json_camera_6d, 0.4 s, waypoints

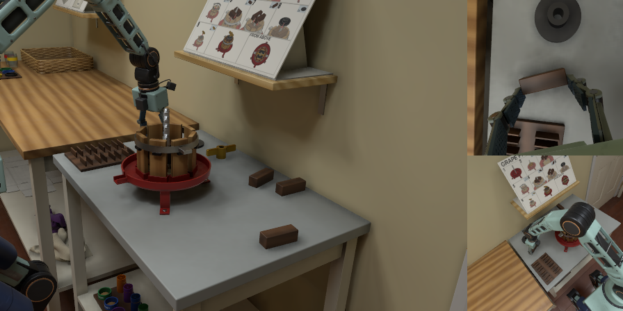R -250 -49 1478, 4 86 51, 84 24 -48, 83. Base. Camera 550, 5 -93 -37
{"arm": {"position": [-0.250, -0.049, 1.478], "rotation": [0.540, -0.447, 0.713, 0.841, 0.245, -0.483], "gripper": 0.083}, "base": [0.000, 0.000, 0.000]}

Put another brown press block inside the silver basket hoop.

{"arm": {"position": [-0.211, -0.133, 1.351], "rotation": [0.626, -0.424, 0.654, 0.776, 0.261, -0.574], "gripper": 0.072}, "base": [0.000, 0.000, 0.000]}
